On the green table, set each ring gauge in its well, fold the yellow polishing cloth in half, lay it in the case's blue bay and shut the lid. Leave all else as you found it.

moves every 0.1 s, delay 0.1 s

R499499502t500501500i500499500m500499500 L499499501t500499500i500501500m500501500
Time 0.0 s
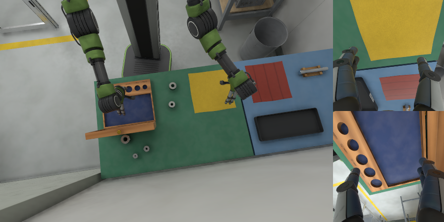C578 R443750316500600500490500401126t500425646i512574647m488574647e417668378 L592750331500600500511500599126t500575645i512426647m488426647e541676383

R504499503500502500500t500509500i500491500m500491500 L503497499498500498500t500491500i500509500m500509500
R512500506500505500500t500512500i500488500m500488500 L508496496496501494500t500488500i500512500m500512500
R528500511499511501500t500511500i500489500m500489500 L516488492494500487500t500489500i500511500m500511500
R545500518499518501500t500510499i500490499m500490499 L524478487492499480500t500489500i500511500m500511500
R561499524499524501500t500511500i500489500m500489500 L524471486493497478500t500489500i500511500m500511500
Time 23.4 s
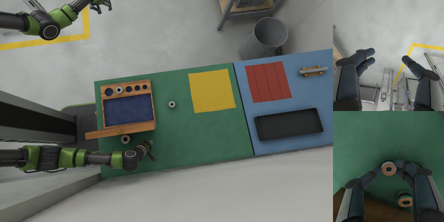C578 R473771250500600500432500427027t500477646i512522647m488521647e376699242 L404753468503595530401508485060t500539646i512462647m488462647e359692393

Rt500517493i500486495m500486495
Rt500517493i500485495m500486495
Rt500516494
R499495500
R500489500
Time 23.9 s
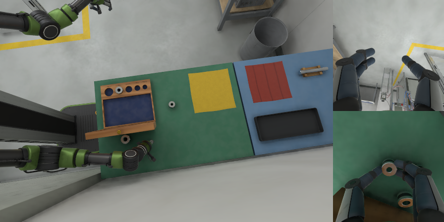C578 R473771250500600500432500427024t500479644i512521646m488520646e376699242 L404753468503595530401508485060t500539646i512462647m488462647e359692393

R504478500500502501500
R512468502500503502500
R527458506499505504500
R542452512499506506500
R555449520500506506500
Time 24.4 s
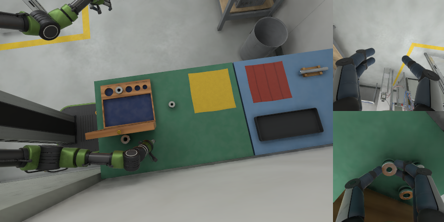C578 R476763251498600500430499428024t500479644i512521646m488520646e379698242 L404753468503595530401508485060t500539646i512462647m488462647e359692393

R561449530502504505500
R559452542504499502500
R553455554505495500500
R539463566505491497500
R526471575504488495500
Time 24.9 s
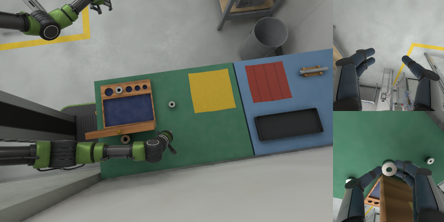C578 R499745263492600502428496430024t500479644i512521646m488520646e404677247 L404753468503595530401507486060t500539646i512462647m488462647e359692393

R508484582503485494500
R494494585501484494500
R478506584500484494500
R466513581498484494500
R455520576497485495500
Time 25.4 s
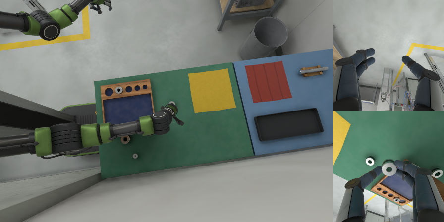C578 R504739295498600504443502418024t500479644i512521646m488520646e411665261 L404753469503595530401507485060t500539646i512462647m488462647e359692393

R446522570497485496500
R438523563497486497500
R432524558497486497500
R428524554497487499500
R428524550498487500500
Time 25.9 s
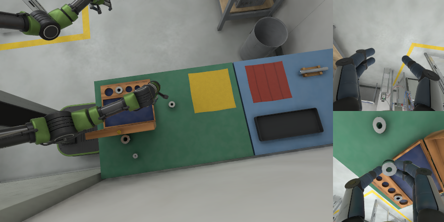C578 R484748323503600500461501408024t500479644i512521646m488520646e396680272 L404753469503595530401507485060t500539646i512462647m488462647e359692393

R435525544500487502500
R445526537501488503500
R462525526502491503500
R477523516
R489517507
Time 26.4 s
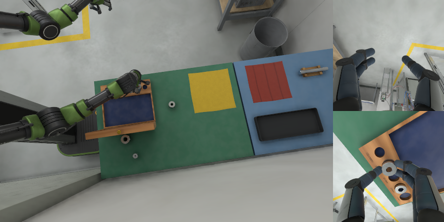C578 R460758341502600499477499403024t500479644i512521646m488520646e383688277 L404753469503595530401508485060t500539646i512462647m488462647e359692393

R495510502501499501500
hold
hold
hold
R499499499
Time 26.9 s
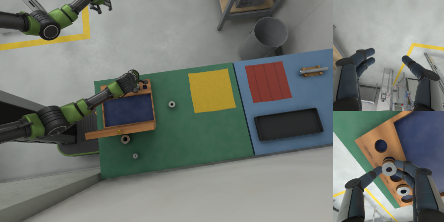C578 R458763343500600500479500402024t500479644i512521646m488520646e384688278 L404753469503595530401508485060t500539646i512462647m488462647e359692393

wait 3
R499499499
R499500498
R499503498
R499506498
R499507498
R499507498
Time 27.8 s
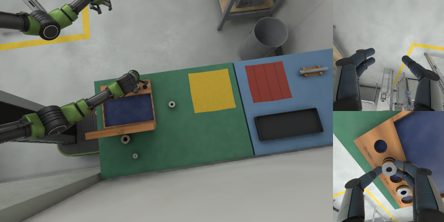C578 R458764343500600500479500402024t500479644i512521646m488520646e384687278 L404753469503595530401508485060t500539646i512462647m488462647e359692393

hold
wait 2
R499499499
hold
hold
R499500499t500512496i500488496m500489496
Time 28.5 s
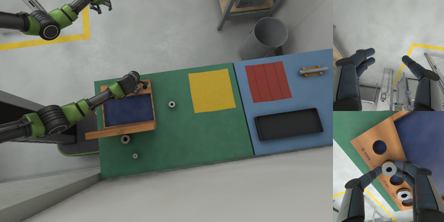C578 R458767342500600500479500402024t500479644i512521646m488520646e385686279 L404753469503595530401508485060t500539646i512462647m488462647e359692393

R499501499t500504499i500496499m500496499
R499502499t500499500i500501500m500501500
R498502499t500498500i500502500m500502500
R498498499t500497500i500503500m500503500
R498492498t500497500i500504500m500504500
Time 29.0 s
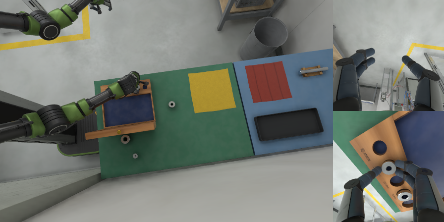C578 R458768343500600500479500402029t500476645i512522647m488522647e385686279 L404753469503595530401508485060t500539646i512462647m488462647e359692393

R496483497
R492475494500501500500t500497500i500504500m500505500
R482472489500503500500t500489501i500512500m500512500
R468474482500505501500t500483501i500517500m500517500
R452480475500507502500
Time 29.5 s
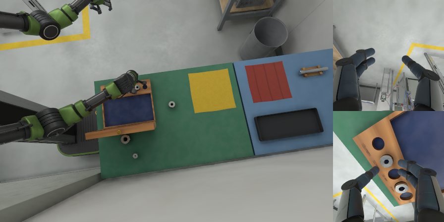C578 R455760341500600500477500403046t500468645i512532647m488531647e381690276 L404753469503595530401507485060t500539646i512462647m488462647e359692393

R438485470500509503500
R426492466500509506500
R419496464500509508500m500502500
R416500462500509510500t500499500
R416503460500510511500
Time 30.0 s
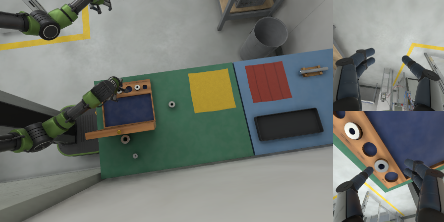C578 R430756329495600501466499406069t500457646i512543647m488542647e359704263 L404753469503595530401508485060t500539646i512462647m488462647e359692393

R417505456499510512500
R420506451498510513500
R424506445496511513500
R429506439495513513500
R436505433493515512500
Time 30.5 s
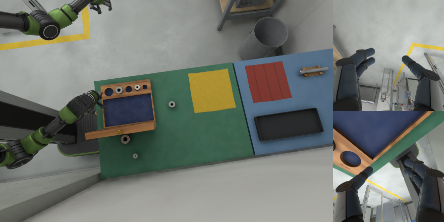C578 R398758311480598501454491412070t500456646i512543647m488543647e335709245 L404753469503595530401508485060t500539646i512462647m488462647e359692393

R445503427491517511500
R457500420489520509500
R470498415488523506500
R485496412486526503500
R501495412485528501500
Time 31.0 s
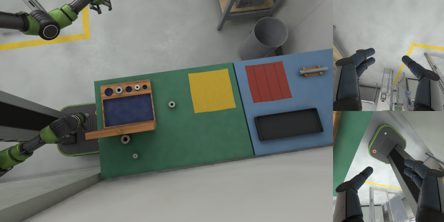C578 R380758282467595497435475428070t500456646i512543647m488543647e311706232 L404753468503595530401508485060t500539646i512462647m488462647e359692393

R520496417486528498500
R538498424488527495500
R555501438492524492500
R570504453496520490500
R580507472502515489500
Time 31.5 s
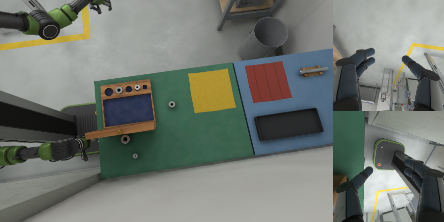C578 R391757253470595495413471461070t500456646i512543647m488543647e305705242 L404753469503595530401508485060t500539646i512462647m488462647e359692393

R586508490506511488500
R587507508511507487500
R585505522513504487500
R578502532515502489500
R569500536515501490500
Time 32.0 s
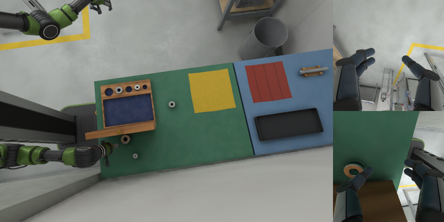C578 R424760253484598509405488470070t500456646i512543647m488543647e327709245 L404753468503595530401508486060t500539646i512462647m488462647e359692393

R553499532512500492500
R536499523509500494500
R521499513
hold
hold
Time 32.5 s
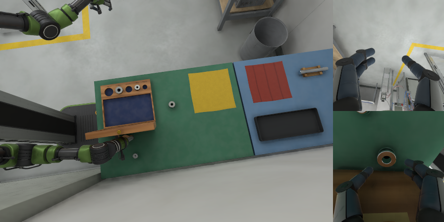C578 R442760263492597522405499470070t500456646i512543647m488543647e342709244 L404753469503595530401508485060t500539646i512462647m488462647e359692393

hold
hold
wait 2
R499505499
R499511499t500504500i500496500m500496500
R498520499t500505500i500495500m500495500
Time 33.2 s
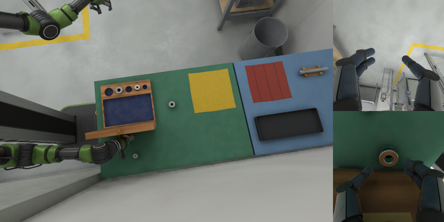C578 R442761263493597523405500470069t500456646i512543647m488543647e343709244 L404753469503595530401508485060t500539646i512462647m488462647e359692393

R499526498i500495500m500495500
R499526498t500505500i500495500m500495500
R499521498t500505500i500495500m500495500
R499513499t500505500i500495500m500495500
R499507499t500505500i500495500m500495500
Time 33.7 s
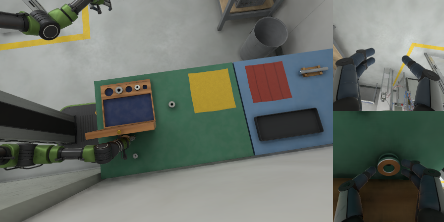C578 R442770263492597523405500470055t500464646i512535647m488536647e343709244 L404753468503595530401508485060t500539646i512462647m488462647e359692393

Rt500505500i500495500m500495500
Rt500505500i500495500m500495500
Rt500501500i500495500m500495500
Rt500504499i500498499m500497499
Rt500511497i500493498m500492498
Rt500518495i500488497m500487497
Rt500520494i500486497m500486497
Ri500486497m500485497
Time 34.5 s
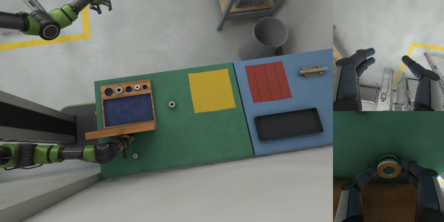C578 R442771263493597523405500470044t500469645i512530646m488530647e343709244 L404753468503595530401508485060t500539646i512462647m488462647e359692393

R499498499
R499495499
R499489499i500486497m500485496
R502477496500501498500
R507465492499503495500
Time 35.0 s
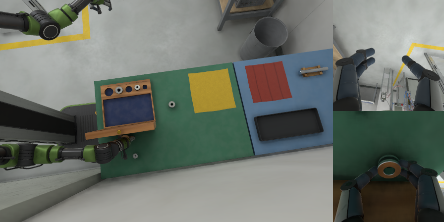C578 R442771263493597522405500470043t500470645i512530646m488531647e343709244 L404753468503595530401508485060t500539646i512462647m488462647e359692393

R516451484498505490500
R523442477497508486500
R528433473497509482500
R529427473498509480500
R525421478498506480500
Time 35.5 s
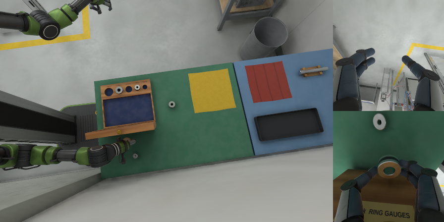C578 R449753257507598520404512476043t500470645i512530646m488530647e342709244 L404753468503595530401508485060t500539646i512462647m488462647e359692393

R520416486499504481500
R512413496501500483500
R504413505502497485500
R495415515502492488500
R487417524502488490500
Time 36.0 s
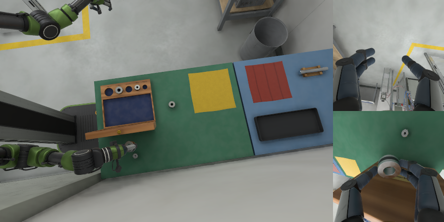C578 R457721253532593519408535481043t500470645i512530646m488531647e344709244 L404753468503595530401508485060t500539646i512462647m488462647e359692393

R477422532501484493500
R468428538500480495500
R458437544498475499500
R450447548496471502500
R444461550493468507500
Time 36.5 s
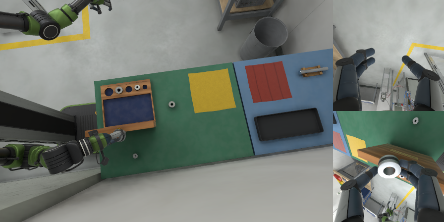C578 R449691265536589527419544462043t500470645i512530646m488531647e351708244 L404753468503595530401508485060t500539646i512462647m488462647e359692393

R442476550489466511500
R447497549486467516500
R456518549484470520500
R471540548483477522500
R485557547484485523500
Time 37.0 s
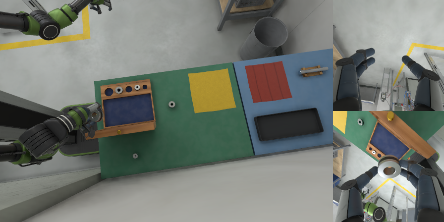C578 R429684285511597524437525426043t500470645i512530647m488531647e362705250 L404753468503595530401508485060t500539646i512462647m488462647e359692393

R496569543485492520500
R502576539487497516500
R503581534488500512500
R503584530490501508500
R500585528492501505500
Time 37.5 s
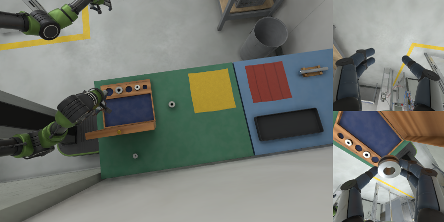C578 R426710302483598504445494417043t500470645i512530647m488531647e361704257 L404753469503595530401508485060t500539646i512462647m488462647e359692393

R497585528494499502500
R491582532497497500500
R486576537501494499500
R478564546506491499500
R473551553511488499500
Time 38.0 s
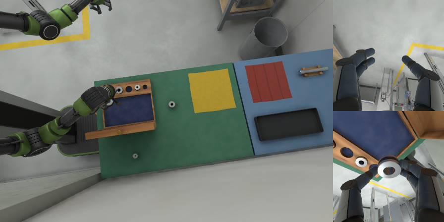C578 R425742315478597495447484416043t500470645i512530647m488531647e356706258 L404753469503595530401508485060t500539646i512462647m488462647e359692393

R473537553514488499500
R476528547514489500500
R483522533511493500500
R489518519508496500500
R494513509
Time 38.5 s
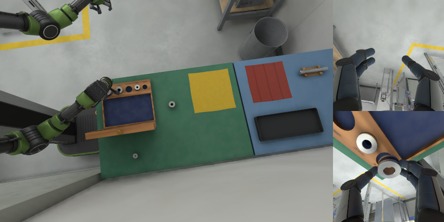C578 R416758334478597506461497408043t500470645i512530647m488531647e353706260 L404753469503595530401508485060t500539646i512462647m488462647e359692393

R497508503
R499503500501500500500
Rt500517496i500485496m500484496
hold
hold
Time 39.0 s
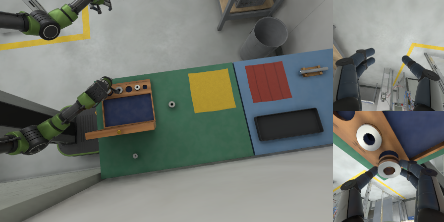C578 R414762337478597509462500408043t500470645i512530646m488531647e353706260 L404753468503595530401508485060t500539646i512462647m488462647e359692393

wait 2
R500499499
R500502498
R500505498
R500508498
R500510499
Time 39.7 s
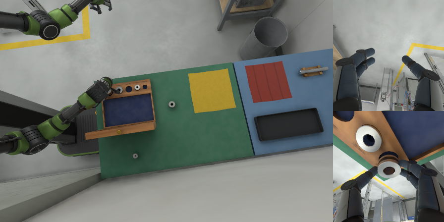C578 R415763336478597509462500408043t500470645i512530646m488530647e353706260 L404753469503595530401508485060t500539646i512462647m488462647e359692393

R500509499
R499507499
hold
R499501499
hold
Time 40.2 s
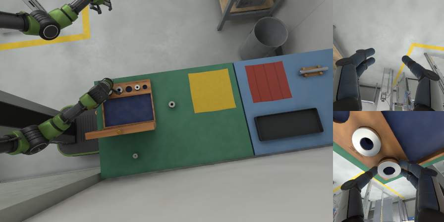C578 R415767336478597509462500408043t500470645i512530646m488530647e353706260 L404753469503595530401508485060t500539646i512462647m488462647e359692393

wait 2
R499499499t500509498i500492498m500492498
Rt500501500i500500501m500500501
R499500499t500499500i500502500m500502500
Rt500498500i500503500m500503500
Rt500496500i500504500m500503500
